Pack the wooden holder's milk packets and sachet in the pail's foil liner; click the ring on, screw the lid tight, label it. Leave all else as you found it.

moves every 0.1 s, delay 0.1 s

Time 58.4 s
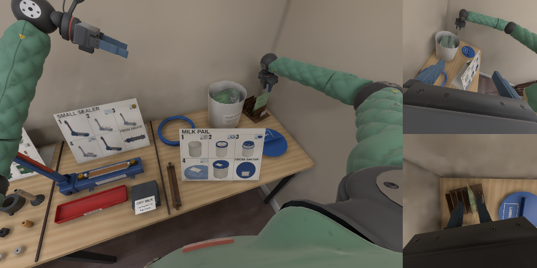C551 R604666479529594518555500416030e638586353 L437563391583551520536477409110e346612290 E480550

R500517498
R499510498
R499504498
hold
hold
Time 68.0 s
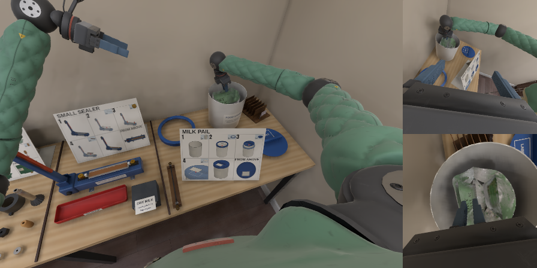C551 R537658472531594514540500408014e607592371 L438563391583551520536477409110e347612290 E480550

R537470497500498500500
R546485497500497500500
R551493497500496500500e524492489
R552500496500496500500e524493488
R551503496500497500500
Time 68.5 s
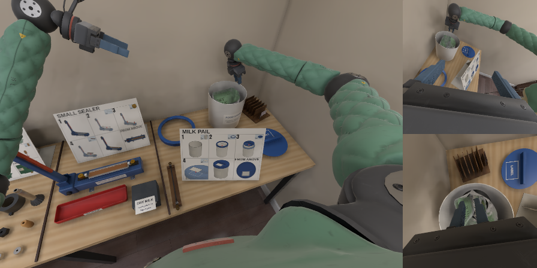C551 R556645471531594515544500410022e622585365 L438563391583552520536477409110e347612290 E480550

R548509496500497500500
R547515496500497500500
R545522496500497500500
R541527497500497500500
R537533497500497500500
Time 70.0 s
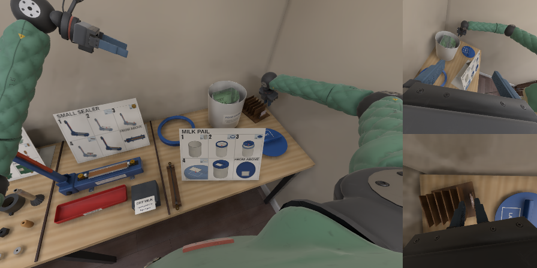C551 R608686469529594518554500416022e641590348 L437563391583552520536477409110e346612290 E480550

hold
R500505499501500500497
R500513499
R500519499
R500522499
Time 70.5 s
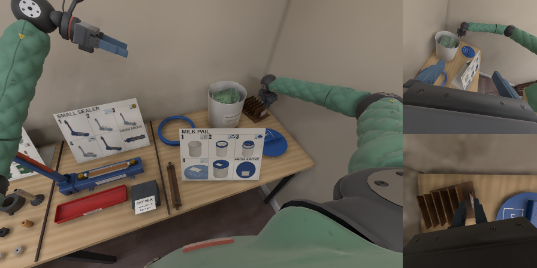C551 R609690469528594519554500416019e641592348 L437563391583551520536477409110e346612290 E480550

R499523499
R500522498
R500517498
R499511498
R499504499
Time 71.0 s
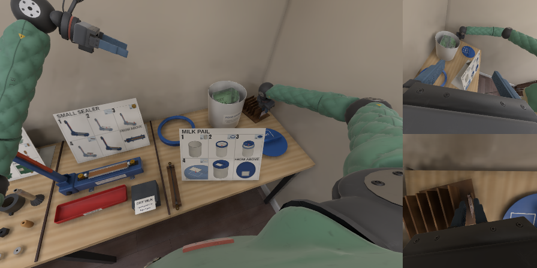C551 R609703469529594519554500416019e637597349 L437563391583552520536477409110e346612290 E480550

hold
hold
R500497498500500500497
hold
R499498499500500500497
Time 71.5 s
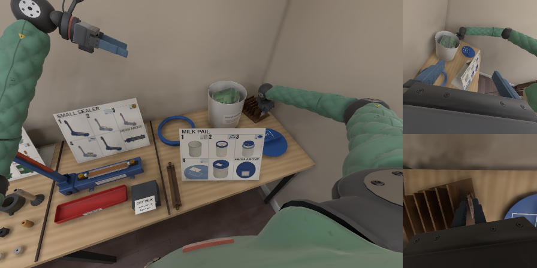C551 R609703469528594519554500416016e636598349 L437563391583551520536477409110e346612290 E480550

R499498499
R499497498500500500497
R500497498
R500498499500500500497
R500498499
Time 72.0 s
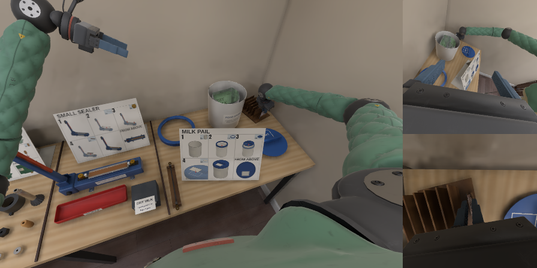C551 R609703469528594519554500416005e636598349 L437563391583551520536477409110e346612290 E480550

R499497499500500500497
hold
hold
R500498498
hold
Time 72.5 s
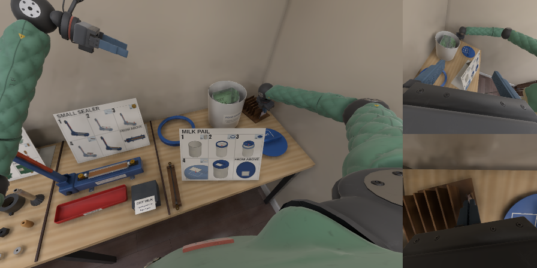C551 R609703469528594518554500416002e636598350 L437563391583551520536477409110e346612290 E480550

R500498498501500499507
hold
R499498499500500500500
hold
hold
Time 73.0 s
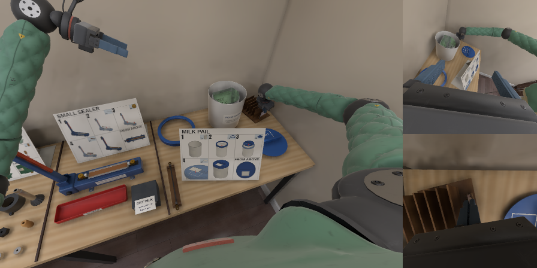C551 R609704469529594519554500416002e636598350 L437563391583551520536477409110e346612290 E480550

hold
hold
hold
R500497499
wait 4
R500489498
R500478498
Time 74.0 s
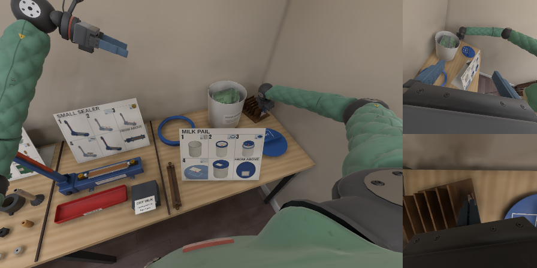C551 R609703469529594518554500416002e636598350 L437563391583551520536477409110e346612290 E480550

R500466498
R498458498
R498450499
R495447499
R491447499e500484506
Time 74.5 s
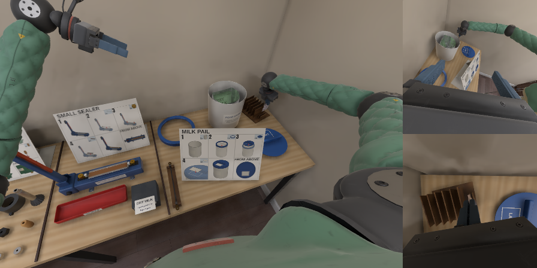C551 R608683469529594519555500416002e642591347 L437563391583551520536477409110e346612290 E480550

R486449498500501500500
R483448498
R480449497500501500500
R480450497500502500500
R479449497
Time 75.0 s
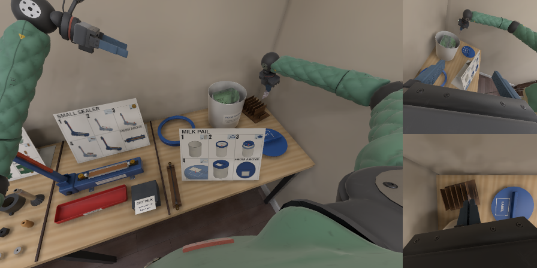C551 R600656468529594519553500415002e646581347 L437563391583551520536477409110e346612290 E480550

R477451497500502500500
R474453496
R469457496500502500500e481492520
R463461496500503500500e477495522
R456471496500503500500
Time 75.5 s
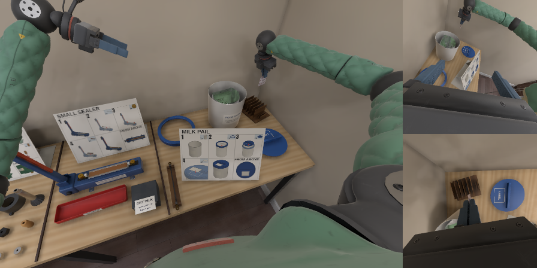C551 R586631467530594518550501413002e643575351 L437563391583552520536477409110e346612290 E480550

R452484495499503500500
R449494495500504500500
R448503495500504500500
R449510495500503500500
R451513495500503500500
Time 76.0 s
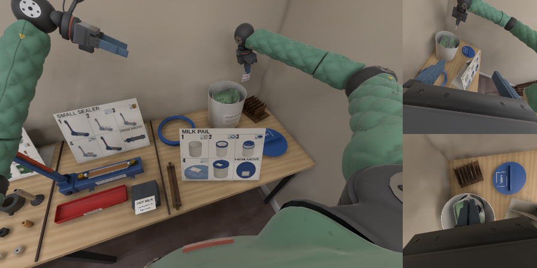C551 R560627465531594515544500410002e631577361 L437563391583551520536477409110e347612290 E480550

R455514495500503500500
R462513495500503500500
R474509496
R483505497501501500500
R492502498
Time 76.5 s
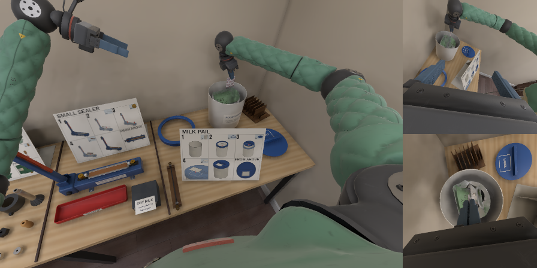C551 R541635464532594514541500409002e617583368 L438563391583551520536477409110e347612290 E480550

hold
hold
hold
hold
hold
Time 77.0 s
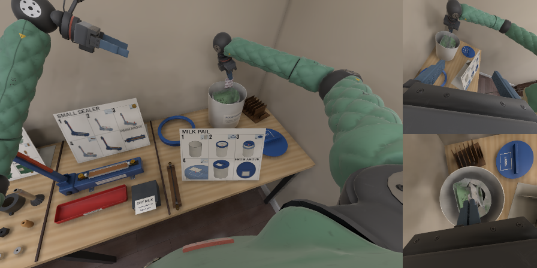C551 R539635464531594514540500408002e616584369 L438563391583552520536477409110e347612290 E480550

hold
hold
hold
hold
hold
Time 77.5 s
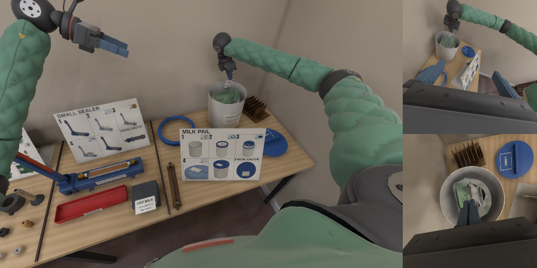C551 R539635464532594514540500408002e616584369 L438563391583551520536477409110e347612290 E480550

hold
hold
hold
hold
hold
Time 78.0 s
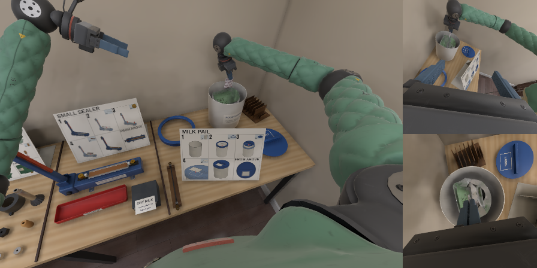C551 R539635464532594514540500408002e616584369 L438563391583551520536477409110e347612290 E480550

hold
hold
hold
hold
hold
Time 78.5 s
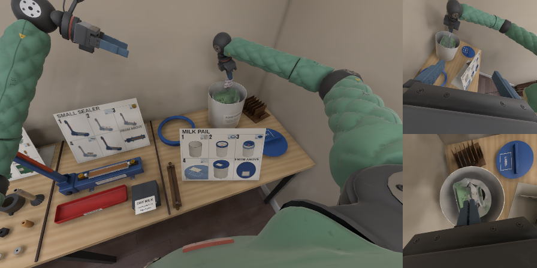C551 R539635464532594514540500408002e616584369 L438563391583551520536477409110e347612290 E480550

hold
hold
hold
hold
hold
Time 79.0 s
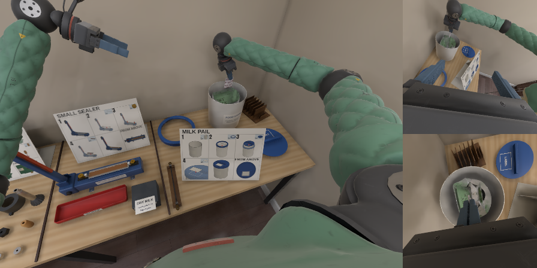C551 R539635464532594514540500408002e616584369 L438563391583551520536477409110e347612290 E480550

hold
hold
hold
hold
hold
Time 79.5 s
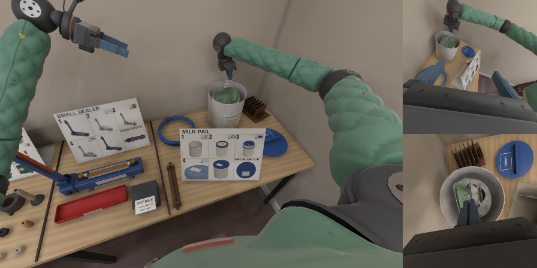C551 R539635464532594514540500408002e616584369 L438563391583551520536477409110e347612290 E480550

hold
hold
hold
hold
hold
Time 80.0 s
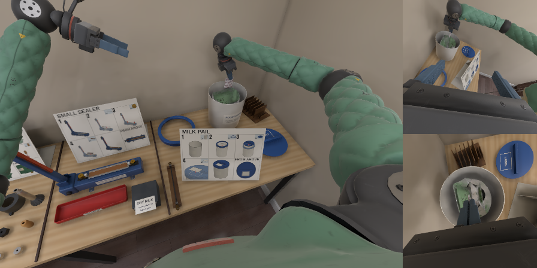C551 R539635464532594514540500408002e616584369 L438563391583551520536477409110e347612290 E480550

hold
R499506498499501501500
R499517497499501503500
R498529497498500504500
R499538498498500505500e490515500
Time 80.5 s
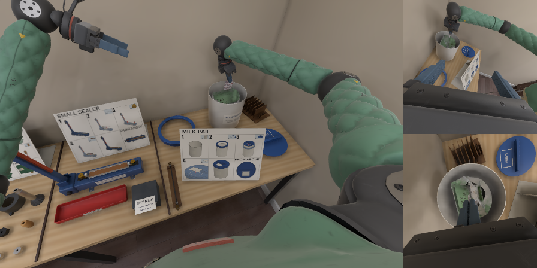C551 R539641464529595513540500408002e616586368 L438563391583551520536477409110e347612290 E480550

R498544498498500506500
R499546497498500507500
R498543497498500506500
R498536497498500504500
R498531498499500503500
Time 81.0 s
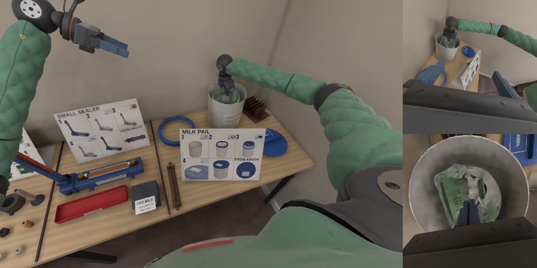C551 R538665463519598508540500408002e615595366 L438563391583552520536477409110e347612290 E480550

R499529498499500502500
R500529498499500502500
R499527498500500502500
R499523498
R499515499500500501512
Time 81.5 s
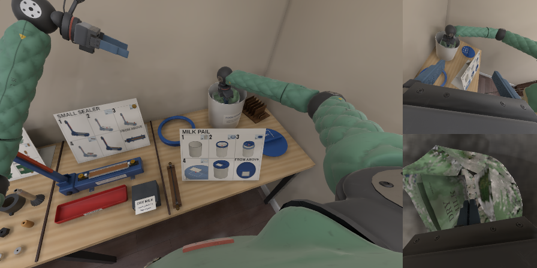C551 R538682463515599506539500408002e612602364 L438563391583551520536477409110e347612290 E480550

R499506499
hold
hold
hold
hold
